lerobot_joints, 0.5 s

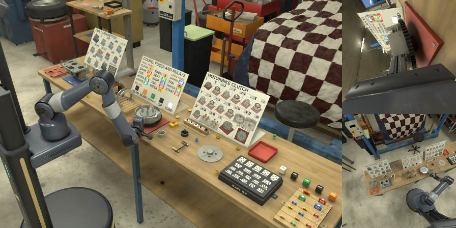R joints 59 65 90 89 86 -65, 476 -260 70, 86 50 -7, -6 -3 -100, 1. Torso joints 528. Base. Camera -509 -1438 1099, 60 59 -55, 70 -72 0
{"j1.pos": 59.0, "j2.pos": 65.1, "j3.pos": 89.9, "j4.pos": 89.3, "j5.pos": 85.8, "j6.pos": -64.6, "grip.pos": 1, "t1.pos": 528.4, "forward.pos": 0.0, "left.pos": 0.0, "turn_left.pos": 0.0}

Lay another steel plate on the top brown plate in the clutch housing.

{"j1.pos": 59.5, "j2.pos": 64.7, "j3.pos": 90.1, "j4.pos": 88.6, "j5.pos": 85.6, "j6.pos": -64.5, "grip.pos": 15, "t1.pos": 528.2, "forward.pos": 0.0, "left.pos": 0.0, "turn_left.pos": 0.0}
